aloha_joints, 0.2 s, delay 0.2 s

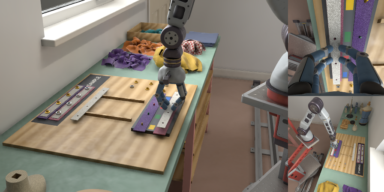R joints 61 34 133 0 13 1, 474 -346 58, 0 0 -100, 48 -88 0, 12, tips 18 -14 145, 18 14 146, -18 14 146, -18 -17 146. Torso joints 417. Base. Camera 1322 362 581, -65 -64 -41, -71 71 0
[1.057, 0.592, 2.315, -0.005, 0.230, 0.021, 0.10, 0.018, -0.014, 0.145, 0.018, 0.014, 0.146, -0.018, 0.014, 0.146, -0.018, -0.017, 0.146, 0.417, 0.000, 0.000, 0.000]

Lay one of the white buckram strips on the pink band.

[1.061, 0.605, 2.306, 0.017, 0.232, -0.003, 0.00, 0.018, -0.007, 0.142, 0.018, 0.001, 0.140, -0.018, 0.001, 0.140, -0.018, -0.002, 0.140, 0.417, 0.000, 0.000, 0.000]
